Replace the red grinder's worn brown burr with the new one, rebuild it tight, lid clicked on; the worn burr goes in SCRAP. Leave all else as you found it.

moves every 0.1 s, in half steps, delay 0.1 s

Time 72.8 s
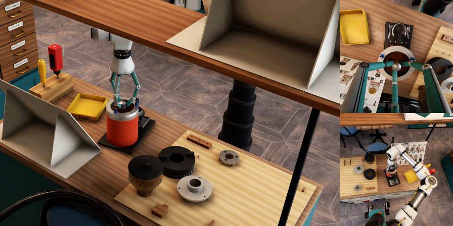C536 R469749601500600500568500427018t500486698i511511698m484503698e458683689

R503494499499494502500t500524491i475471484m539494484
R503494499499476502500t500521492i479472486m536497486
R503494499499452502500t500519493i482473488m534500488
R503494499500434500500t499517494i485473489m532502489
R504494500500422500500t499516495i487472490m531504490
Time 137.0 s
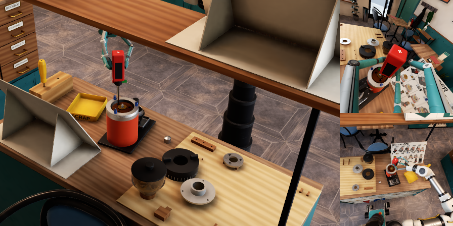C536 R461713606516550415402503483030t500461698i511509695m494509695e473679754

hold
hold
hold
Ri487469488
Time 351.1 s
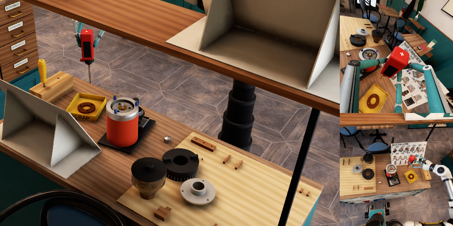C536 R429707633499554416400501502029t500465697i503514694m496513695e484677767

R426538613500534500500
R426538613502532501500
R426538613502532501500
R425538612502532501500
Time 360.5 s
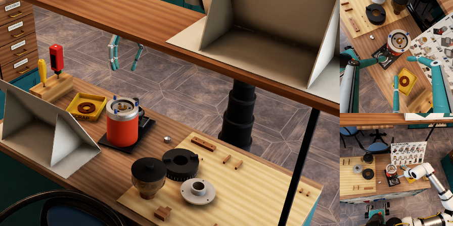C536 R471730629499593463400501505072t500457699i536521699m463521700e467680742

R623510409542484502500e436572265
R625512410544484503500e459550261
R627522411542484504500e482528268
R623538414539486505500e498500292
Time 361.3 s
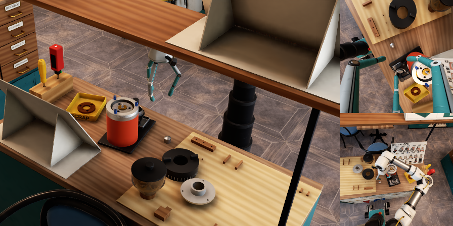C536 R504743607500600499400500493072t500457699i536521699m463521700e459690683

R557636467e521564465
R545630475498506499500
R531616482
R519598490
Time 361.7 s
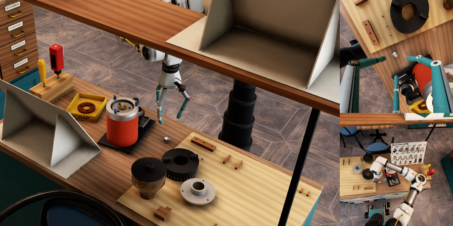C536 R513766601500600501400500496072t500457699i536521699m463521700e463701674

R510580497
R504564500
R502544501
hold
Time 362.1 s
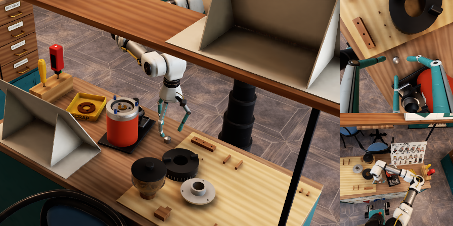C536 R513778601500600500400500497072t500457699i536521699m463521700e465706674

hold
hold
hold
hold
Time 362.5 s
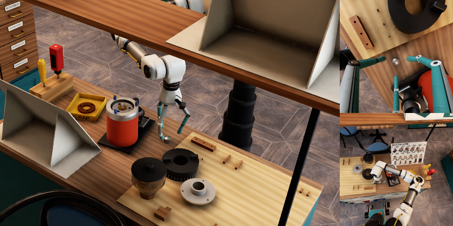C536 R513779601500600500400500497072t500457699i536521699m463521700e465706675

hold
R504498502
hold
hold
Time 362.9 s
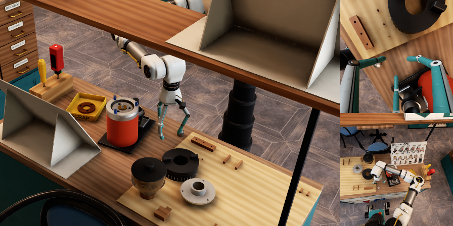C536 R513779601500600500400500497072t500457699i536521699m463521700e465706675

hold
R502498501
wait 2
R514498512
R529498525
R544498540
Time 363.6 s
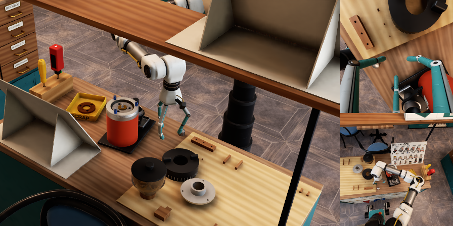C536 R515779602500600500400500497072t500457699i536521699m463521700e465707675

R552498547
R558498549
R558498549
R553498545
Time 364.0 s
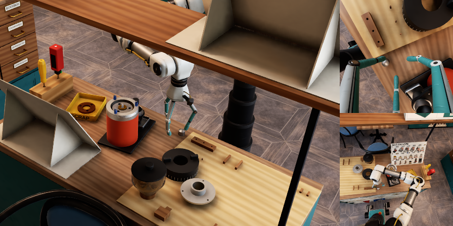C536 R522779609500600500400500497072t500457699i536521699m463521700e465708676

R543498537
R529498525
hold
hold
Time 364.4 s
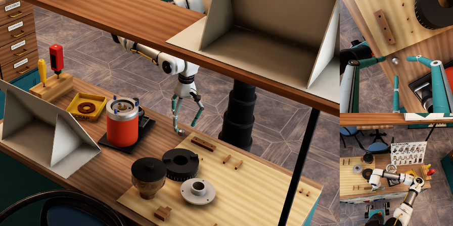C536 R528779614500600500400500497072t500457699i536521699m463521700e465709676

hold
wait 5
R503510499t500506500i496497500m505497500
R503524499t500511500i491494500m510495500
R503536499t500512500i490494500m511494500
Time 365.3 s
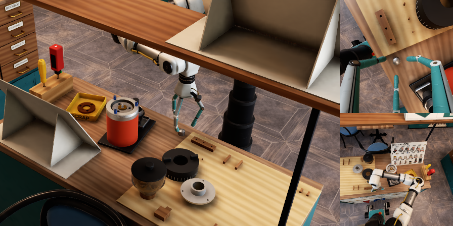C536 R528780614500600500400500497060t500464700i532519699m468518700e465710676

R503540499t500504499i495497499m505497499
R502538501t500518495i478487494m522487493
R502534501t500502500i498499500m502499500
R502524501t500511498i487493497m514492497
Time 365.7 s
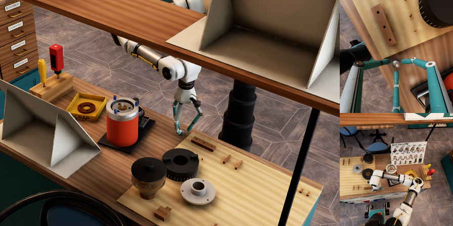C536 R528787614500600500400500497025t500479697i515509696m485509696e466712677

Rt500493503i510506504m490506504
Ri507504503m492504502
Ri509505502m490506502
Rt500498500i502501500m497502500
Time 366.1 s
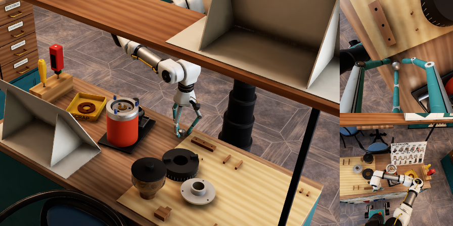C536 R528789614500600500400500497043t500472700i524514700m476514699e466713677

hold
Rt500504500i498498500m502499500
Rt500509500i493496500m507496500
Rt500511500i490494500m510494500
Rt500505500i496498500m504498500
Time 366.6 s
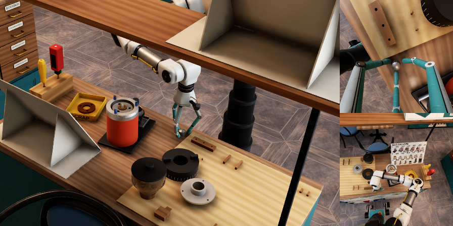C536 R528788614500600500400500497032t500479700i520511700m480512699e466713677

Ri496498500m504498500
Rt500505498i494497498m505497498
Rt500513496i485491495m515491495
Rt500518494i479488491m521488492
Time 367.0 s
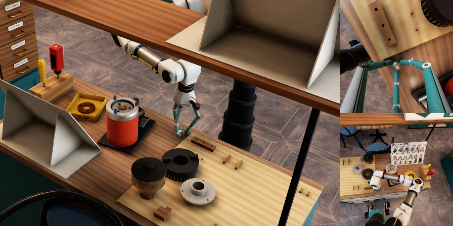C536 R528789614500600500400500497022t500483699i515509699m485509699e466713677

Rt500516495
Rt500514495m518490492
Rt500513496i482489493m517491494
Rt500512496i483490493m516491494
hold
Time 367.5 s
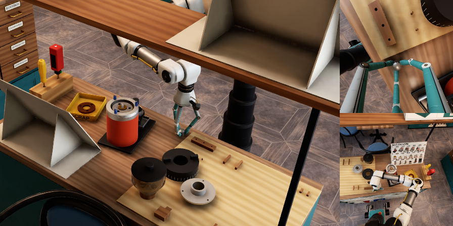C536 R528789614500600500400500497019t500485699i515509699m486508699e466713677

Rm516492494
hold
R502494501
R496478498500496500500
R486456497500490500500
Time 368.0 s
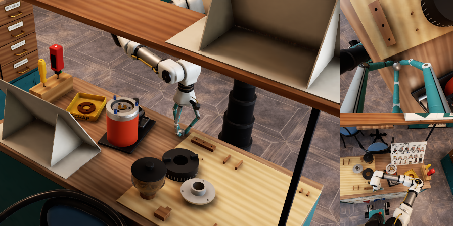C536 R528789614500600500400500497019t500485698i515509699m486508699e466713677

R466428493500478500500
R448408490500468500500
R431390485500458500500
R419380482500452500500
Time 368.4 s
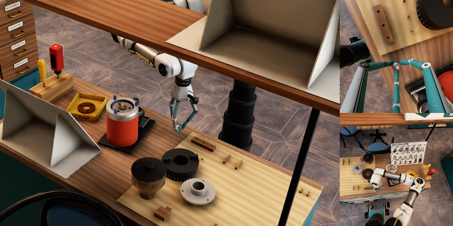C536 R523780613500600500401500488019t500485698i515509699m486508699e464708679

R413374480500446500500
R411372481502444501500
R409374480501442503500
R405378479499440502500
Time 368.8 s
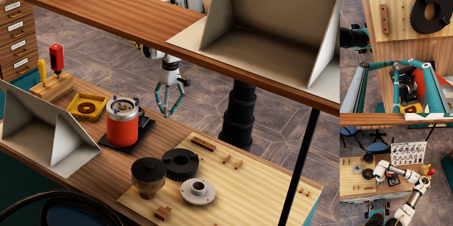C536 R508759609500600500409500458019t500485698i515509699m486509699e460694684

R393394476499434502500
R381414475500426500500
R370442473502422501500t500511497m516492494
R369468473502420501500
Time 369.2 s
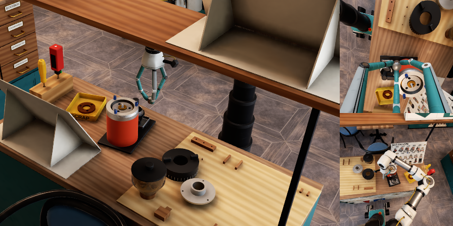C536 R491744606500600500430500429019t500485699i515509699m486509699e458687687

R385486475499428502500
R404500481499440502500i484491493m515493494
R436510487499460502500t500510497i484491494
R464518492499476502500i485491494m514494495
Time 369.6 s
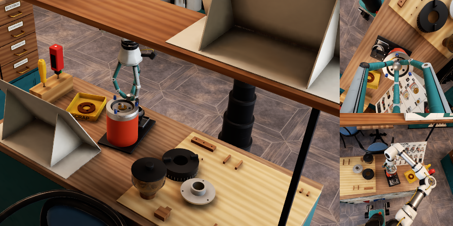C536 R473742602501600500461500408020t500485699i515509699m486509699e458686688

R486518497
Ri485492494
hold
hold
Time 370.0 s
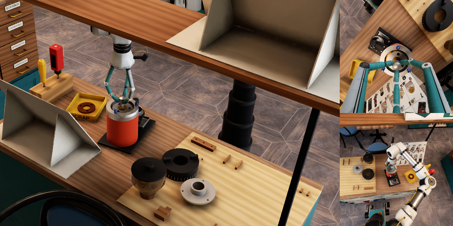C536 R469744601500600500467500405020t500485699i515509699m487509699e458686688

Ri483491494m514493495
hold
hold
Ri484492494
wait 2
R504498500
R504504500
R504508500
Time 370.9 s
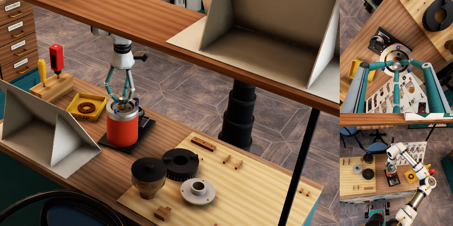C536 R469745601500600500468500405020t500485699i515509699m487509699e458687688

R504512500
R504512502
R502512501
R502512501
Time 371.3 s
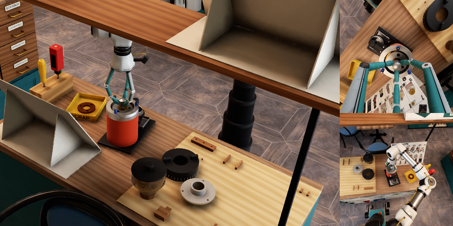C536 R470747601500600500468500405020t500485699i515509699m487509699e458688688

R502512501
hold
R504504500
R504496500i483492494
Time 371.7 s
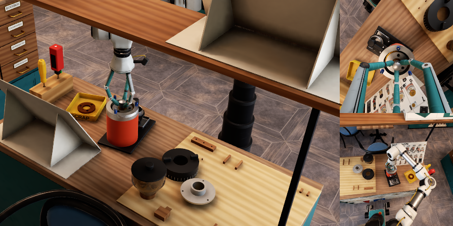C536 R469748601500600500468500405020t500485699i515509699m486509699e458688689

hold
hold
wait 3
R504498500500524500500
R504498500500550500500
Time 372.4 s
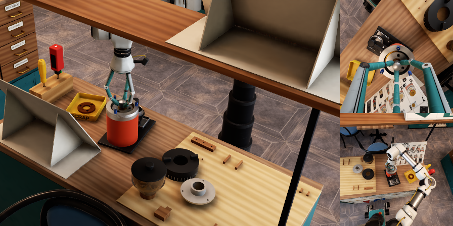C536 R469748601500600500467500405020t500485699i515509699m486509699e458688688

R503498499500588500500
R503498499500618500500
R503498499500638500500
R502498501500648500500
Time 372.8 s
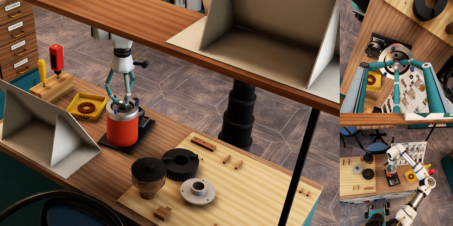C536 R470748601500600500429500430020t500485699i515509699m486509699e458689688

R502498501500652500500
R502498501499654502500
R502498501499654502500
R502498501499654502500
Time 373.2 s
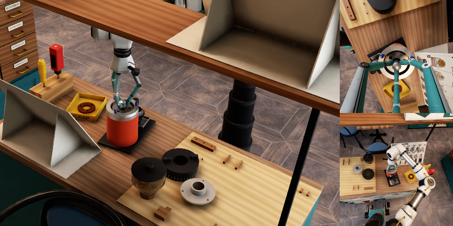C536 R470748601500600500400500503020t500485699i515508699m487509699e459690688

R502498501500652500500
R502498501500652500500
R499498502500654500500
R501498503500654500500
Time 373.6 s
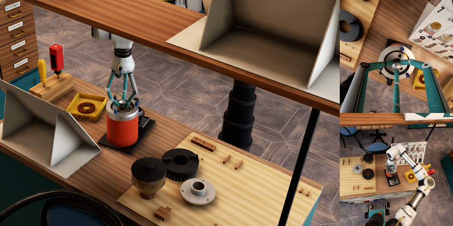C536 R470748601500600500434500575020t500485699i515508699m487509699e459691688

R501498503500654500500e500504506
R501498503500654500500
R501498503500654500500
R501498503500654500500
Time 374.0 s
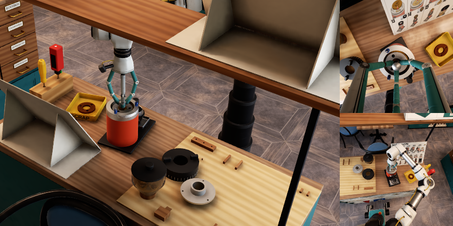C536 R470748601500600499510501599020t500485699i514508699m486509699e459692688

R503498503502652501500
R503498503502652501500
R503498503502652501500
R503498503500654500500
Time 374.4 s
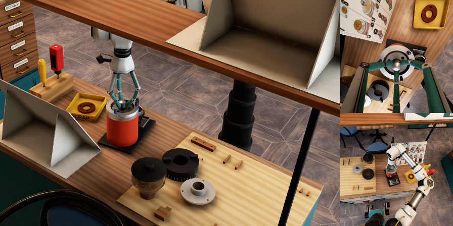C536 R470748601500600500573500568020t500485699i514508699m486509699e459693688

R503498503500654500500t501509497i484494494m513493495
R503498503500654500500
R505498504500652500500t501509497i483493494
R503498503500652500500t501511496i482491493m516493494e501506503
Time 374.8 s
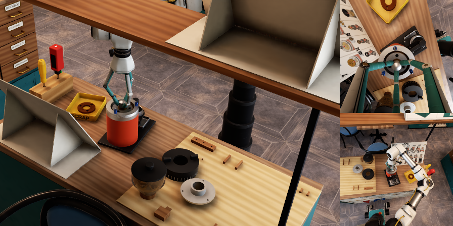C536 R469748601500600500599500483020t500485699i514509699m486508699e459695687

R504498502500652500500
R504498502500646500500t501511496m518492493
R504498502500614500500t501512496i480489492m519491492
R504496502500574500500t501513496i479489492m520490492
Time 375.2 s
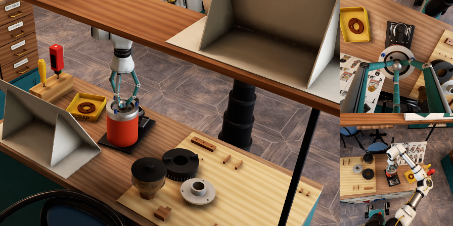C536 R469748601500600500564500423019t500485698i514509699m486509699e460696687

Rt501514496i478488491m521490492
Rt501514496i479489492
Rt501513496m520490492
Rt501512496i480490492m519491493
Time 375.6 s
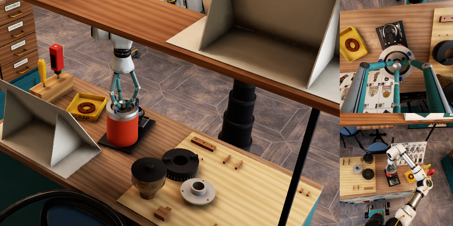C536 R469748601500600500536500407019t500486699i514509699m487509699e460697687

Rt501511496i481491493m517491493
Rt501510497i482491494m516492494
R504498500t501510497
Rt501510497i483491493
R506498500t501509497m515492494
Rt501509497i483492494
R506498500t501509497m515493495
Rt501511497i481490493m516493494
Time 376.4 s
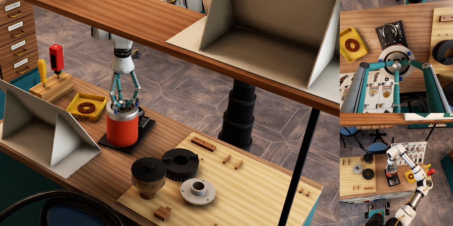C536 R469748601500600500536500407019t500485698i514509699m486509698e460697687

Rt501511496i481490492m517492493
hold
Rt501511497i482491493m517493494
Rt501512496i479489492m519492493
Rt500506498i489494496m510496497
R504498500500498500500t500500499i500500501m500499500
R504498500500486500500t500499500i501501500m499500500
R504498500500466500500t500499500i501501500m499501500
R504498500500436500500t500498500i502501499m499502500
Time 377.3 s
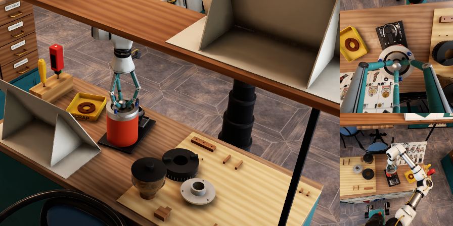C536 R470748601500600500539500408023t500483699i515510699m484509699e460697687

R504498500500404500500t500498500i502501500m499502500
R504498502500380500500t500497500i503501500m498502500
R502498501500366500500m498501500
R502498501500360500500t500497500i502501500
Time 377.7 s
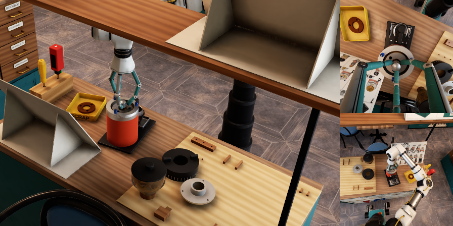C536 R470749601500600500584500445030t500480699i518511699m481511699e460696687

R502498501500358500500i502501500m499500500
R504498502500358500500t500498501
R504496502499358502500i501500501
R504496502499358502500
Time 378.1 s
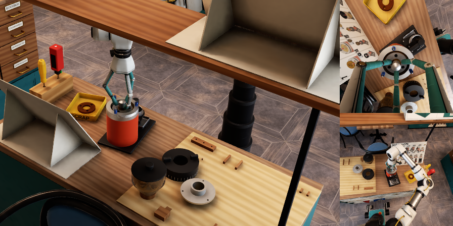C536 R470749601500600500598500518033t500477699i520512699m481511699e459694687

R504496500499358502500m499500500
R504498500500358500500
R503498499500358500500
R502498501500358500500
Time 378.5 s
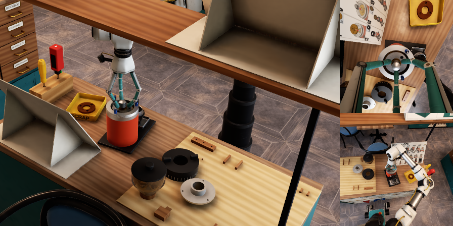C536 R470749601500600500559500581034t500477700i520512700m480511699e459693687

R502496501500356500500
R504498502500356500500
R504498502500356500500
R504498500499358502500
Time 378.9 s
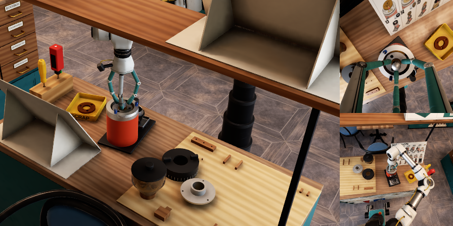C536 R470749601500600500486500599034t500477700i520512700m480511699e459692688

R503496499499358502500
R504496500500358500500
R504498502500358500500
R504498502500358500500e498488506
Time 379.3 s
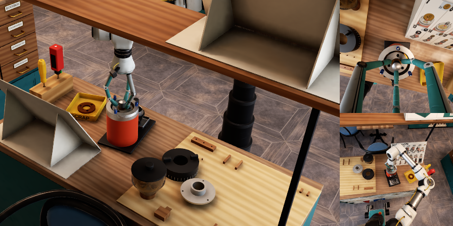C536 R470749601500600500421500562034t500477700i520512700m480511699e459691688

R502498501500358500500
R502496501500356500500
R502498501500356500500
R503496499500358500500
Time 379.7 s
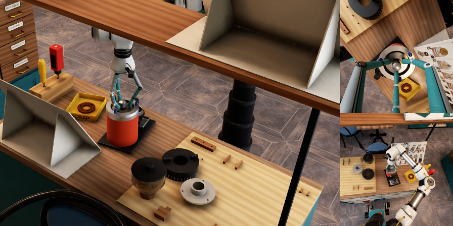C536 R470749601500600500401500490034t500477700i520512700m480511699e458690688

R504496500500358500500
R504496500500358500500
R504498500500358500500
R502498501500380500500
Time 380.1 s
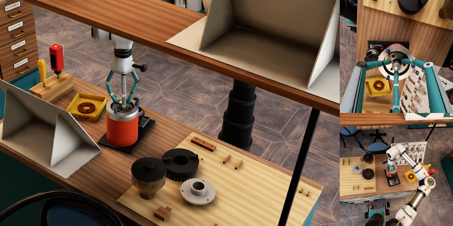C536 R470749601500600500435500424034t500477700i520512700m480511699e458689688

R502498501500420500500
hold
hold
hold
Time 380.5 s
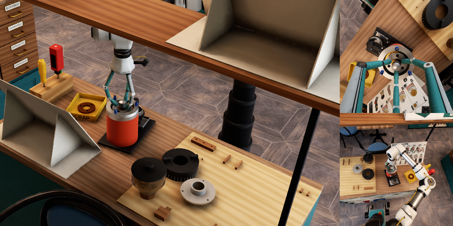C536 R470749601500600500465500406034t500477700i520512700m480511699e458689688

hold
hold
R504498502499502502500t500505500i495497500m504498501
hold
R504498502500504500500t500505500i495497500m504498500
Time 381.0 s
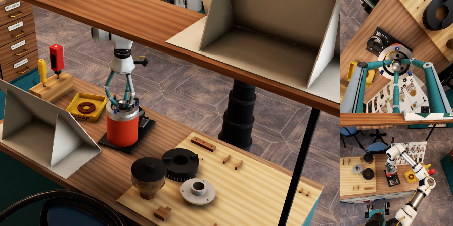C536 R470749601500600500465500406026t500481700i516510700m483510700e458689688

R504496502500508500500t500503499i496497498m504498498
R504496502500528500500t500509497i489494496m512493496
R504496500500552500500t500511496i486492494m515491494
R504496500500588500500t500512496i485492494m516491494
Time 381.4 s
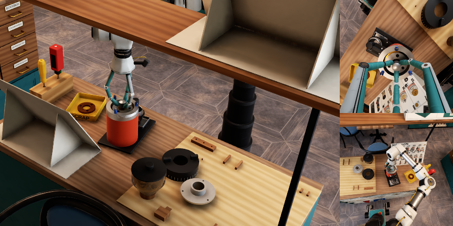C536 R470749601500600500454500411020t500484699i514508699m485509699e458689688

R504496500500618500500i484491494m515490494
R504496500500638500500t500512496i483491494m516490494
R504496500500648500500i482491493m517489493
R504496500500650500500t500513496
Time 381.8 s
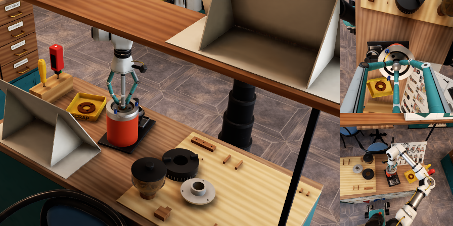C536 R470749601500600500414500450020t500484698i514508699m485509699e459690688

R504496502500652500500i481490493m518489493e499498502
R504496502500652500500t500515495i479488492m520488492
R504496502500654500500i479488491
R504496502499654502500t500515495i477488490m521487491
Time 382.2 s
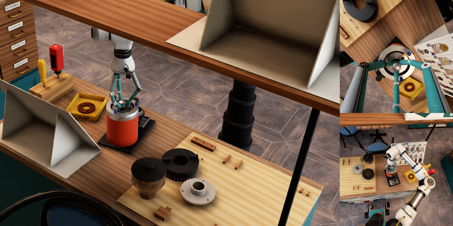C536 R470749601500600500407500538019t500485698i514508699m486509699e459690688

R504496502500654500500i478489491m520487492
R504496502500652500500
R504496502500652500500m519488492
R504496502500654500500
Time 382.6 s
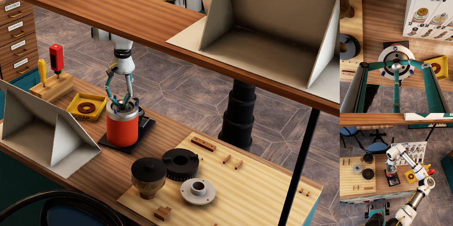C536 R470749601500600500464500593019t500485698i514508699m486509699e459691688

R504496502500654500500t500514495m518488492
R504496502500654500500i479490492
R504496502500652500500
R504496500500652500500i478490491
